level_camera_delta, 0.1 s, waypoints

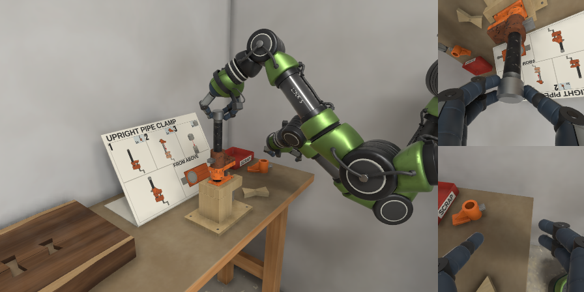R 249 383 992, 35 63 69, 91 -7 -40, 74, tips 0 -46 145, 12 45 147, -12 45 147. L 0 184 801, -19 79 58, -95 1 -32, 27, tips 0 23 145, 12 -22 146, -12 -21 146. Base. Camera 528, 0 33 94, 100 -1 0

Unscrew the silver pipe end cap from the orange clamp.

R500500500500500500501t500500500i500499500m500499500 L502499504500400501486t500487496i500511496m500507498 B500500500
